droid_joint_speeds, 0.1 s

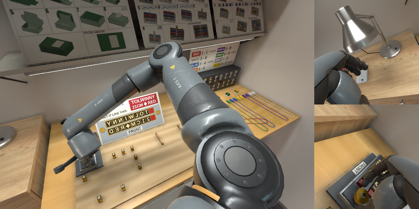R joints 92 60 -107 107 -129 56 -84, 548 -143 939, 1 -1 -100, 98 -18 1, 21, tips 17 20 124, 26 72 125, 6 44 74, -13 40 67. L joints 65 66 -26 116 70 -102 52, 570 209 1302, 0 0 -100, -100 0 0, 96, tips 17 13 122, 29 -106 123, 6 -107 125, -18 -107 121. Torso joints 725. Base. Head -51 38. Camera 105 -67 1493, 50 -62 -61, -78 -63 0

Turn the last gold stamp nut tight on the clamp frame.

[0.00, -0.01, 0.00, -0.01, 0.00, 0.01, 0.00, 0.84, -0.001, 0.030, 0.000, 0.001, -0.020, 0.000, 0.000, 0.000, 0.000, 0.000, 0.000, 0.000, -0.01, 0.00, 0.00, -0.01, 0.00, 0.01, -0.01, 0.00, 0.000, 0.000, 0.000, 0.000, 0.000, 0.000, 0.000, 0.000, 0.000, 0.000, 0.000, 0.000, 0.000, 0.000, 0.000, 0.00, 0.00, 0.00]
